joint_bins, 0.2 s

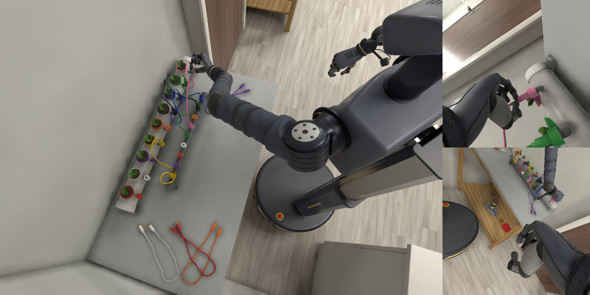R joints 51 89 -92 126 94 -28 -49, 306 -281 140, 1 0 -100, 34 94 0, 12, tips 18 28 107, 18 66 108, 6 44 74, -10 41 66, -21 39 60. L joints 65 16 -117 50 -20 -57 51, 754 246 134, 64 75 -16, -77 64 -2, 0, tips 16 -37 106, 20 -53 109, 7 -44 66, -10 -41 59, -22 -40 54. Torso joints 782. Base. Camera -9 483 1106, 30 -13 -94, -54 -84 -5

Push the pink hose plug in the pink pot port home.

128 127 128 127 128 127 128 30 128 128 128 128 128 128 128 128 128 128 128 128 128 128 128 127 125 128 120 127 132 130 0 128 127 127 128 128 128 128 128 128 128 128 128 128 128 128 128 128 128 128
